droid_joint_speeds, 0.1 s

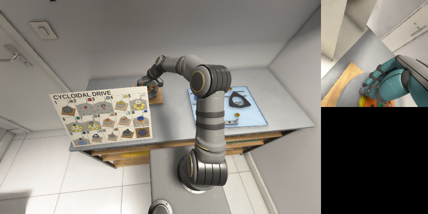R joints 8 40 25 86 29 46 -91, 521 197 110, 3 3 -100, 13 99 3, 4, tips 13 30 104, 20 44 104, 5 49 105. Torso joints 531. Base. Head -6 57. Camera 10 152 690, 55 -6 -83, -10 -99 0

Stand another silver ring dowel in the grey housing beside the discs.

[0.00, 0.01, 0.00, 0.01, 0.00, -0.01, -0.01, 1.00, 0.000, 0.000, 0.000, 0.000, 0.000, 0.000, 0.000, 0.000, 0.000, 0.000, 0.000, 0.000, 0.00, 0.00, 0.00]
